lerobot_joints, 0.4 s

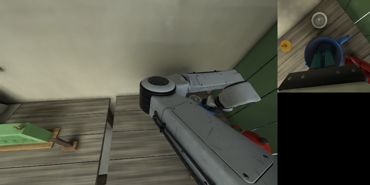R joints -22 76 100 108 -56 -74 123, 727 -269 176, 29 -20 -93, -56 -83 0, 14. Torso joints 556. Base. Head -10 50. Camera 518 182 653, 63 -11 -77, -17 -98 0
{"j1.pos": -22.3, "j2.pos": 75.9, "j3.pos": 99.7, "j4.pos": 108.5, "j5.pos": -56.1, "j6.pos": -73.6, "j7.pos": 123.1, "grip.pos": 15, "t1.pos": 556.3, "forward.pos": 0.0, "left.pos": 0.0, "turn_left.pos": 0.0, "pan.pos": -10.0, "tilt.pos": 50.0}

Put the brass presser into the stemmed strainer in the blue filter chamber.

{"j1.pos": -22.4, "j2.pos": 76.4, "j3.pos": 99.2, "j4.pos": 108.9, "j5.pos": -56.6, "j6.pos": -74.0, "j7.pos": 123.0, "grip.pos": 26, "t1.pos": 556.4, "forward.pos": 0.2, "left.pos": -0.1, "turn_left.pos": 0.0, "pan.pos": -10.0, "tilt.pos": 50.0}
